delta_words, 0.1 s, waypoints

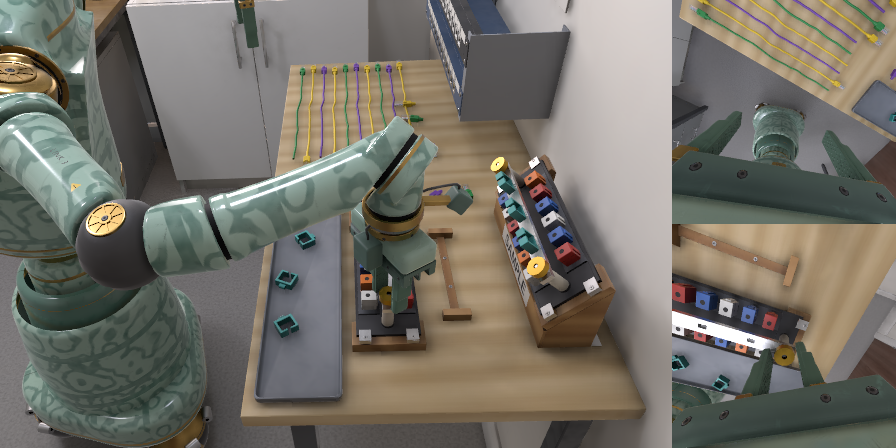R 48 541 468, 0 100 0, 52 0 -85, 32. L -183 398 1004, 0 100 0, 27 0 -96, 110. Camera 625, -3 67 75, 100 4 0

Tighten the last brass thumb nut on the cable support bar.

R left 1 ccw 10 close 32 L up 1 tipaway 0
